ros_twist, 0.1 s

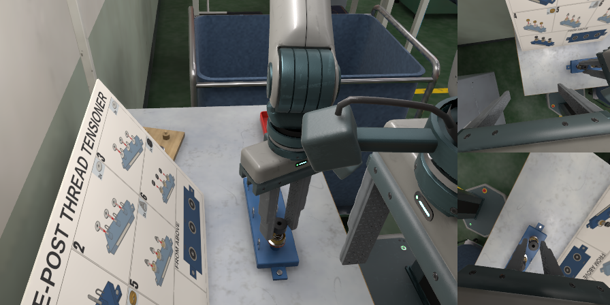R 525 164 75, -1 1 -100, 94 35 -1, 35. L 505 403 245, 0 0 -100, 0 -100 0, 128. Base. Camera 656 531 555, -9 -75 -66, -99 10 2

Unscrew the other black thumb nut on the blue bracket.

right_twist: {linear: {x: -0.004, y: -0.004, z: 0.007}, angular: {x: 0.00, y: 0.01, z: 1.98}}
right_gripper: {position: 0.000}
left_twist: {linear: {x: 0.000, y: 0.000, z: 0.000}, angular: {x: 0.00, y: 0.00, z: 0.00}}
left_gripper: {position: 0.128}
cmd_vel: {linear: {x: 0.000, y: 0.000}, angular: {z: 0.00}}
